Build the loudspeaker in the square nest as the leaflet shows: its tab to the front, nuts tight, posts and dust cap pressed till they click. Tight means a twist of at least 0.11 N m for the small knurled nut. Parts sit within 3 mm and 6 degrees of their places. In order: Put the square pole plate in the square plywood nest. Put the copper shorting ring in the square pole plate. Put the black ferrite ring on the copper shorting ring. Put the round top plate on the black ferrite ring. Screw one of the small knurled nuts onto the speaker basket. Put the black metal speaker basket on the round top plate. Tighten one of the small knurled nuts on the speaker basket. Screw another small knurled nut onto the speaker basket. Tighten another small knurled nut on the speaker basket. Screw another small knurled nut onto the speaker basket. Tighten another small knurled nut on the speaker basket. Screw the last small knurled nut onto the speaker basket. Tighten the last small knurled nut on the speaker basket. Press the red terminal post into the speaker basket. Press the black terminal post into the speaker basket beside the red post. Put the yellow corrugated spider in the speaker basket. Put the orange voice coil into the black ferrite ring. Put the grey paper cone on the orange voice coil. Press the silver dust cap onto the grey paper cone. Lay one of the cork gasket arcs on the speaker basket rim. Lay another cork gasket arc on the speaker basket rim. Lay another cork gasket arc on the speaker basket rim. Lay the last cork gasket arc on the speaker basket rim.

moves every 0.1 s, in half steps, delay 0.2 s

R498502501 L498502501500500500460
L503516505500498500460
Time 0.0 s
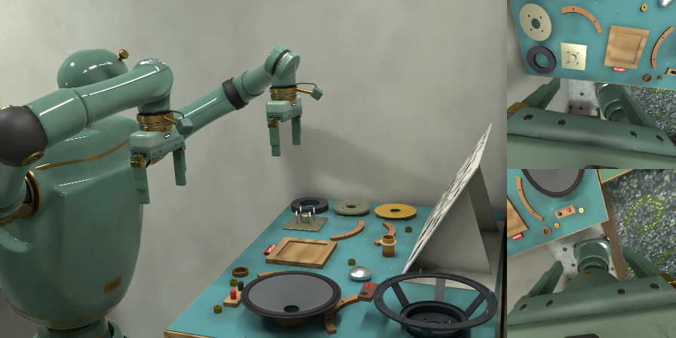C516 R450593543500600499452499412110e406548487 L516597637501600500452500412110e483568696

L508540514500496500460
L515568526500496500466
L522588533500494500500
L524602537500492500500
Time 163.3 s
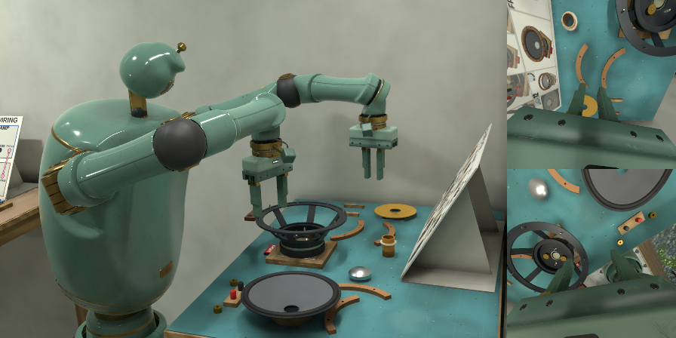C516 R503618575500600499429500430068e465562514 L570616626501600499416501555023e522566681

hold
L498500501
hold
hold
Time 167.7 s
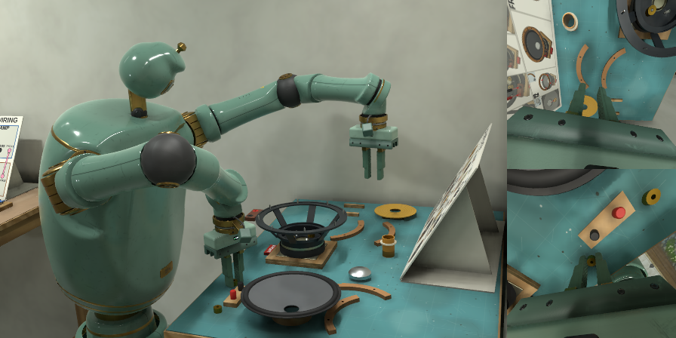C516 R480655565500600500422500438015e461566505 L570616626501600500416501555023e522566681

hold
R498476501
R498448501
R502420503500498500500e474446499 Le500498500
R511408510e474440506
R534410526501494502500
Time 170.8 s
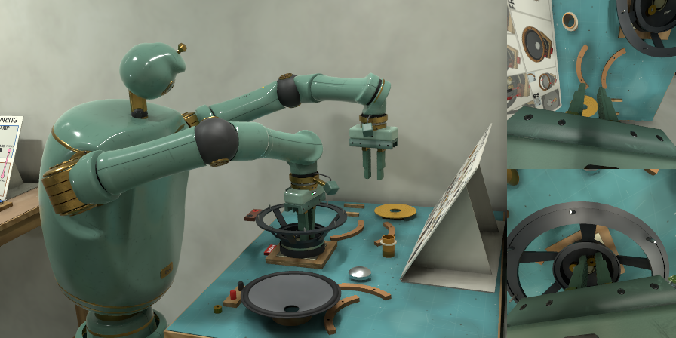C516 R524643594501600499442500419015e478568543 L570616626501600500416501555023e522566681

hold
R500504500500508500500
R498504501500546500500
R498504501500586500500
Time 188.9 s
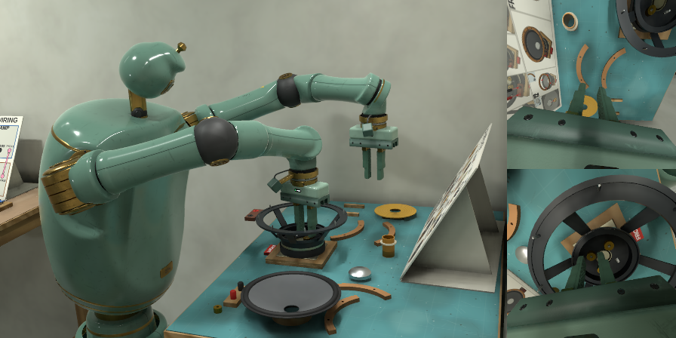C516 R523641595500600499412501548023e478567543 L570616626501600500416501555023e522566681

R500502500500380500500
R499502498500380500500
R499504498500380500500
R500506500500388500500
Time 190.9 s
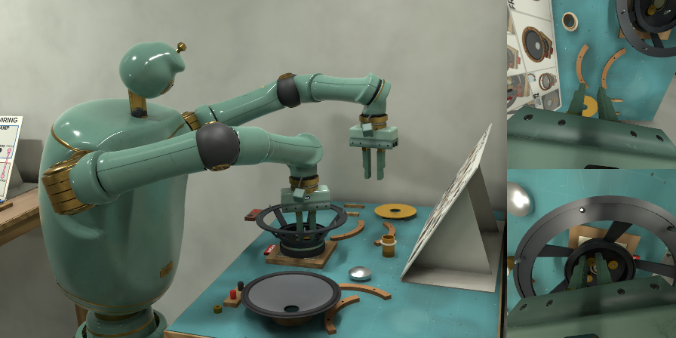C516 R523645594500600499401500517016e478570542 L570616626501600500416501555023e522566681

R500500504500612500500
R500500504500614500500
R502500503500612500500
R502500503502610499500
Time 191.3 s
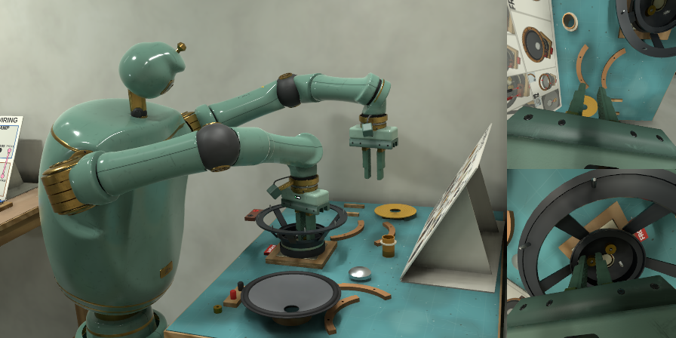C516 R523645595500600499446501584016e478570543 L570616626501600500416501555023e522566681

R502502503501612497500
R504502502499612498500
R504502502500612500500
R504502502500612500500
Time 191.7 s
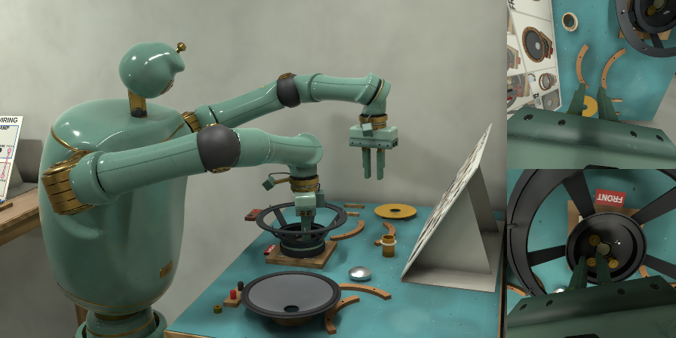C516 R523645595500600499523501597016e479571542 L570616626501600500416501555023e522566681

R505502501499612498500
R504502500499612498500
R504502500499614498500
R504502500501612497500
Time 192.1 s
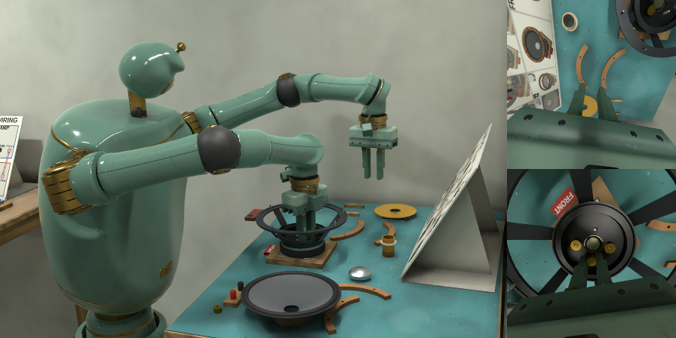C516 R523645595499600499592501540016e479572542 L570616626501600500416501555023e522566681

R503502498501612497500
R503502498500612500500
R503502498500612500500
R503502498500604500500
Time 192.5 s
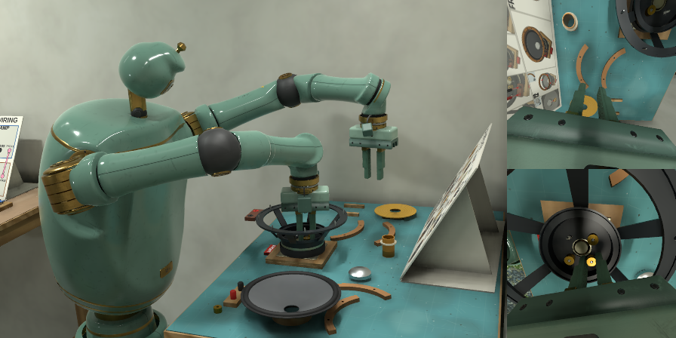C516 R524645595500600499596500471016e479573542 L570616626501600500416501555023e522566681

R502502496500566500500
R501502497499526498500
hold
hold
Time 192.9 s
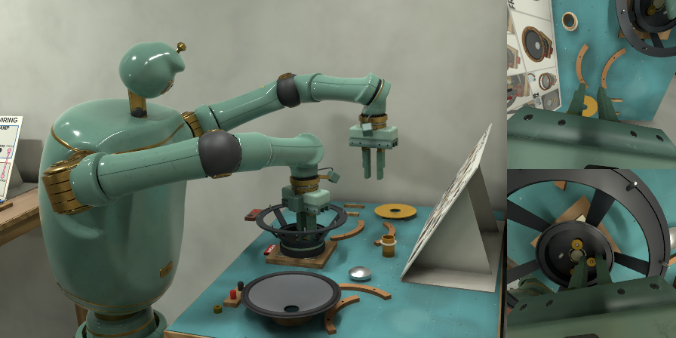C516 R524645595500600499569500428016e479574541 L570616626501600500416501555023e522566681

R501502497500500500515
R501502497500500500503
R501498497500498500500
R501488497500492500500
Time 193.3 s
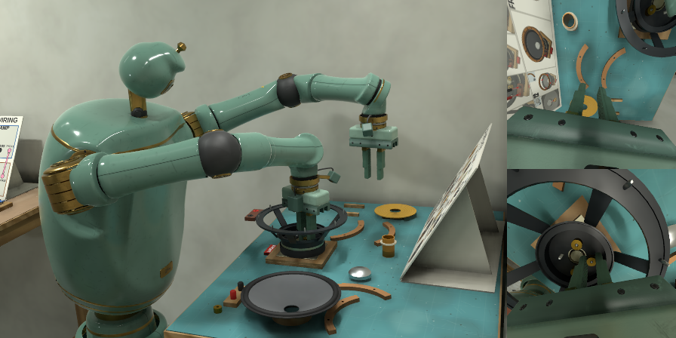C516 R524645595500600499569500428019e479574541 L570616626501600500416501555023e522566681

R500476500499480498500
R500478500499444498500
R500488500500406500500
R500498500500384500500
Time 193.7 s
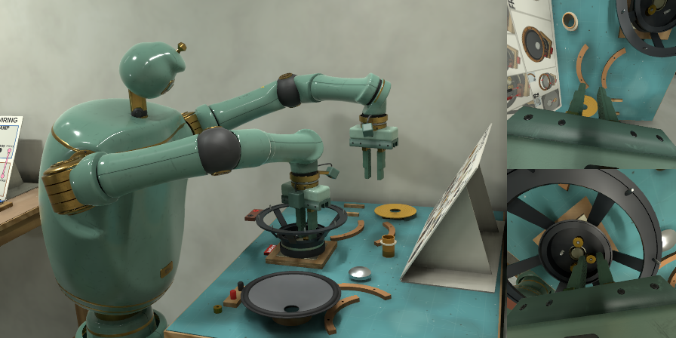C516 R524641595500600499587499450019e478571541 L570616626501600500416501555023e522566681

R499502503500380500500
R497502502500378500500
R497500502500380500500
R498500501500380500500
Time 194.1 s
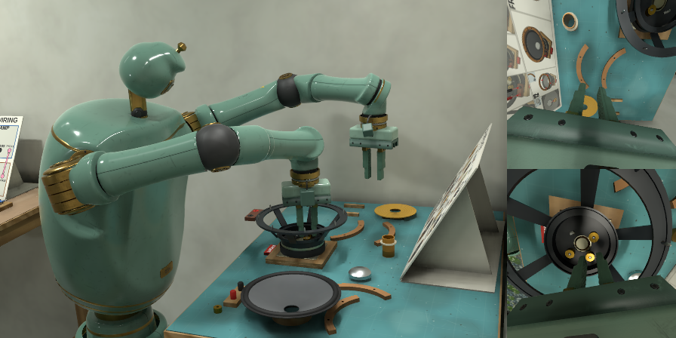C516 R524641595500600499597500523019e478570542 L570617626501600500416501555023e522566681

R498502501499382498500
R497502499499380498500
R497502499500380500500
R497500499500380500500
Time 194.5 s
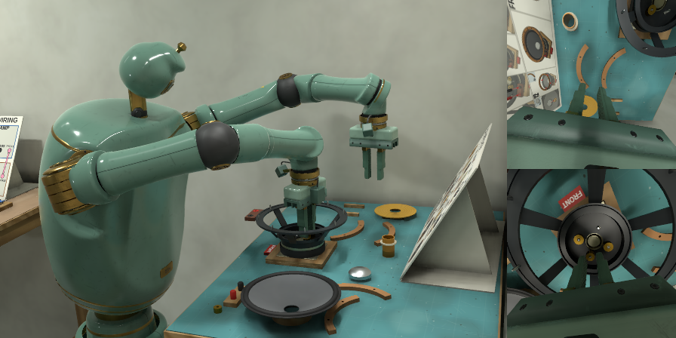C516 R524641595500600499544501590019e478569542 L570617626501600500416501555023e522566681

R498500501500380500504
R498500501500380500500
R497502499500380500500
R497502499500380500500
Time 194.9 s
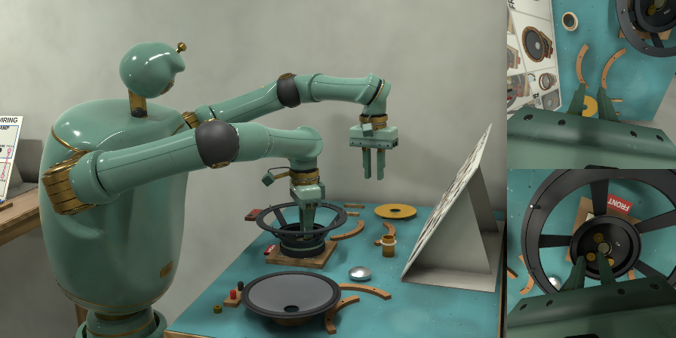C516 R524641595500600499450501587023e478569543 L570616626501600500416501555023e522566681

R499502498500380500500
R499500498500380500500
R499500498500382500500
R499502498500382500500
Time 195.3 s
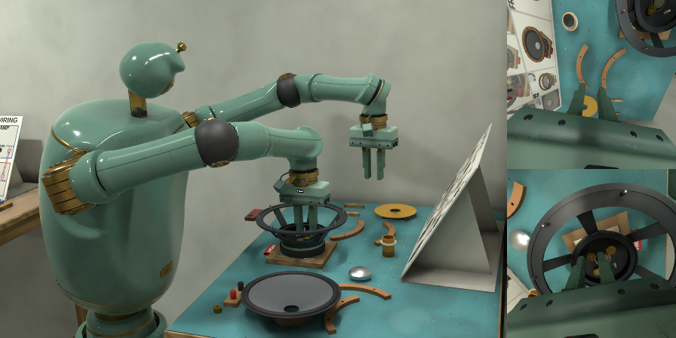C516 R523641595500600499404500528023e478568542 L570617626501600500416501555023e522566681

R499502498500380500500
R500504500500380500500
R500508500500388500500
R498518501500424500500
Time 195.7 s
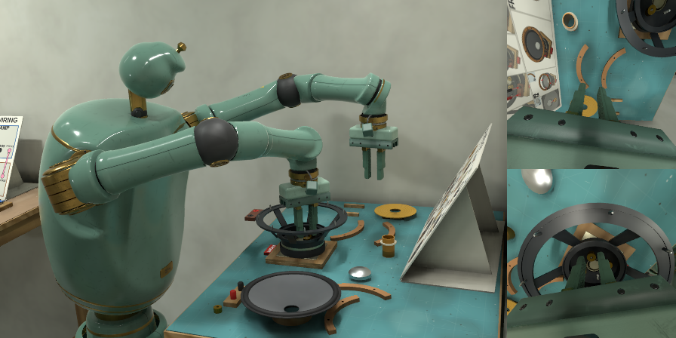C516 R524641594500600499423500436023e478568542 L570616626501600500416501555023e522566681

R498524501500464500500
R498520501500488500500
R500508500500496500477
R499502498500500500500
